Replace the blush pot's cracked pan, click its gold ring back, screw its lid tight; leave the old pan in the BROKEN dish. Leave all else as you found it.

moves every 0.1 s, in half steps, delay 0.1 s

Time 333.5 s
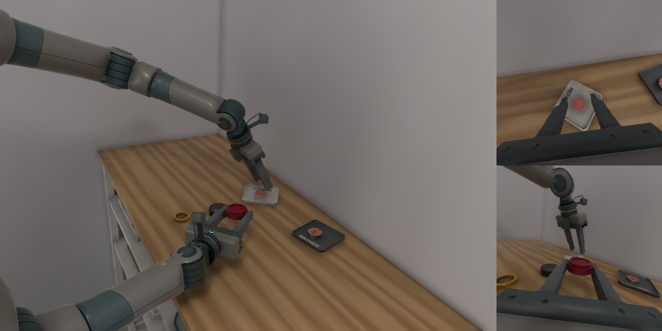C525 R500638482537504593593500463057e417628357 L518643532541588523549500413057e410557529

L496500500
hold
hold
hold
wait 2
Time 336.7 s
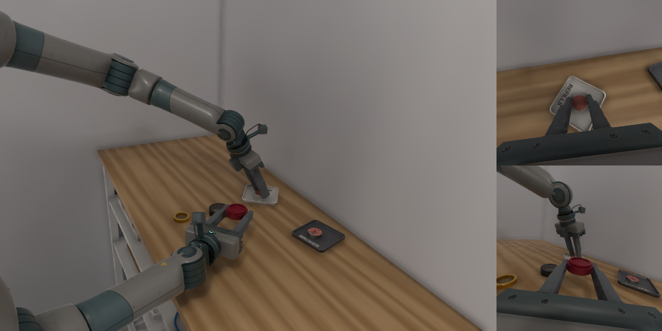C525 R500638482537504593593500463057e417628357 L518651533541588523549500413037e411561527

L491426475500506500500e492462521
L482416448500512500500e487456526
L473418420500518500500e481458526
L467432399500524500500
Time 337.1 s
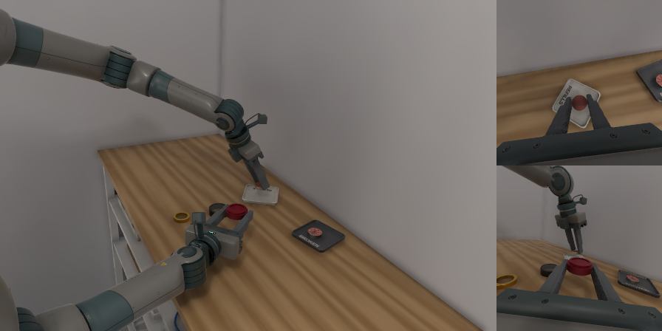C525 R500638482537504593593500463057e417628357 L517641529542588522546500411037e409555530

L464442389500528500500
L461448383500528500500
L461458379500524500500
L459470376500518500500
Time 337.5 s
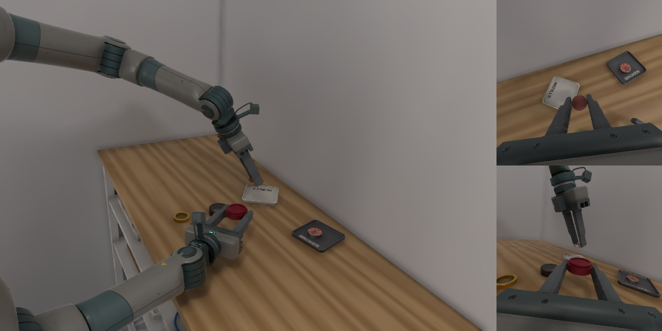C525 R500638482537504593593500463057e417628357 L511630511545588516532500405037e405550534

L459484376500512502500
L459494380
L462502391
L468508411498500500500
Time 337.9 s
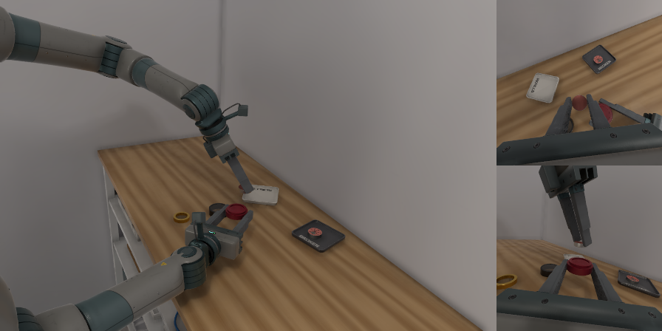C525 R500638482537504593593500463057e417628357 L504626490546588512524501403037e407551533

L479514440
L489518469
L494516485
hold
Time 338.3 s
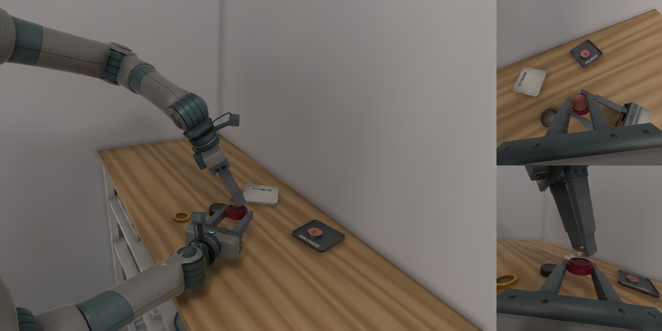C525 R500638482537504593593500463057e417628357 L500628478546588511524500403037e410555530

L500502496
hold
hold
hold
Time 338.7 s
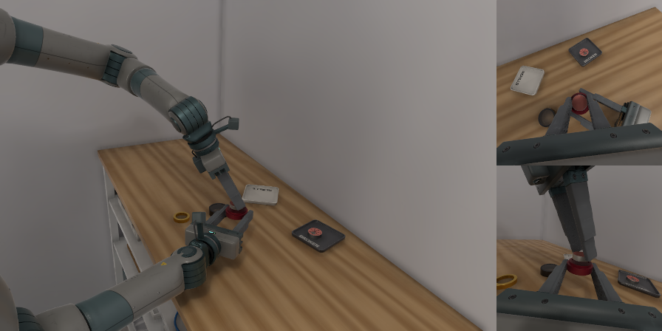C525 R500638482537504593593500463057e417628357 L500630478546588511524500403037e410556529

L498500498
L498502498
L498506498
L500506498
L500506498
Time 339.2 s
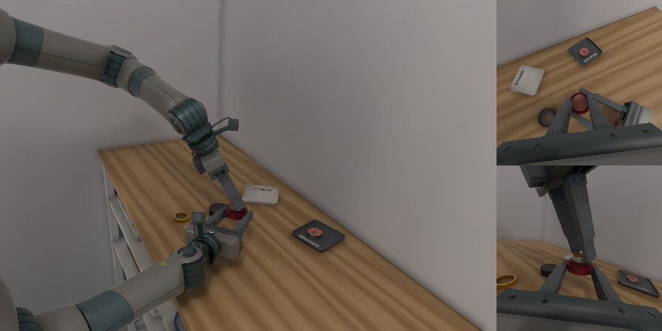C525 R500638482537504593593500463057e417628357 L500631478546588511524500403037e410556529

L500504496
L498502496
hold
hold
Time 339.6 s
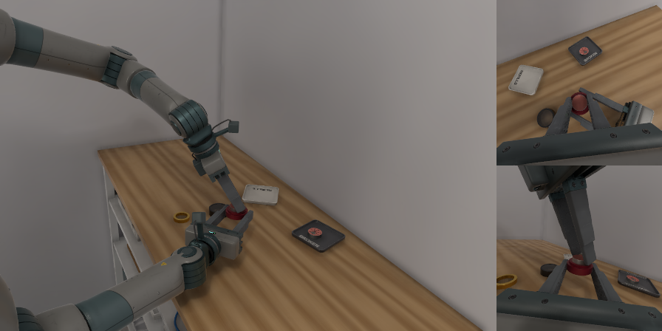C525 R500638482537504593593500463057e417628357 L500632478546588511524500403037e410557529

hold
L500498498500500500516
hold
hold
hold
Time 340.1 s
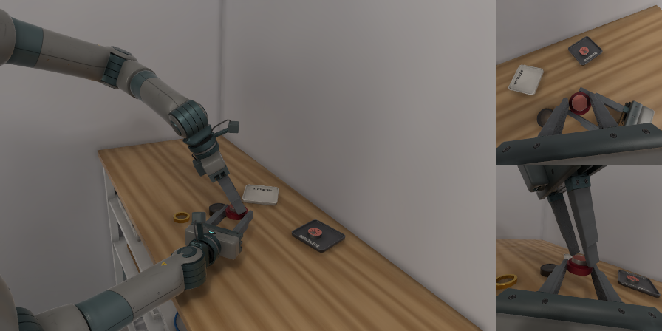C525 R500639482537504593593500463057e417628357 L500632478546588511524500403053e410557529

L496488498
L494470499500498500500
L473464509491480507505
L440476523473452515500
L410490538462426524510
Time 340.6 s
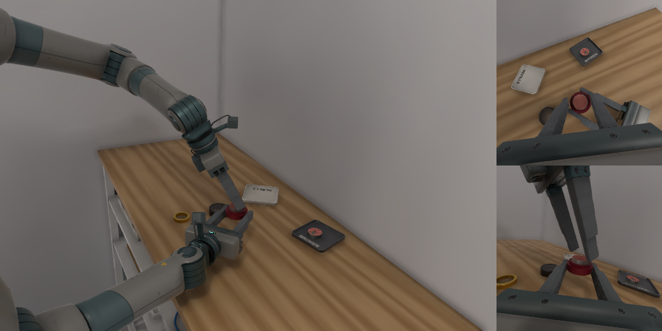C525 R500638482537504593593500463057e417628357 L498628478545589511527498404053e409555530

L390500546459408529500
L382500547461400532512
L378502547465398534500e438500527
L386506544474400535500e444498524
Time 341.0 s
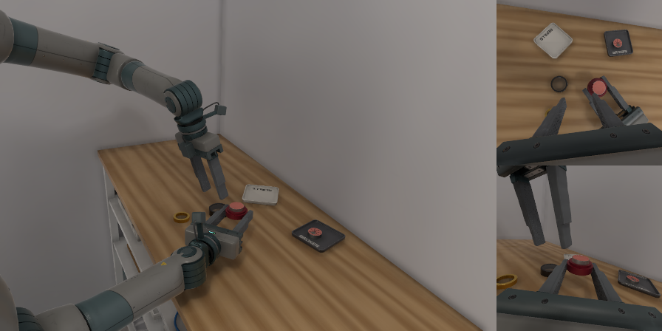C525 R500638482537504593593500463057e417628357 L481628486525596507572486432065e399556535

L396518539480404534500e455504515
L419542529487424530500
L448572518494456519500
L473582509
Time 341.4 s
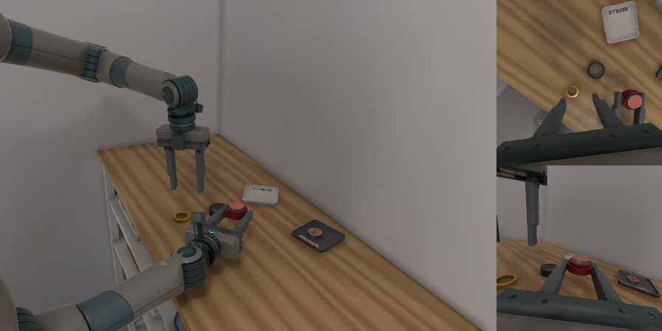C525 R500638482537504593593500463057e417628357 L463631493503600501599497484065e389556539

L488572501
L496548498
L500528498
L500512498
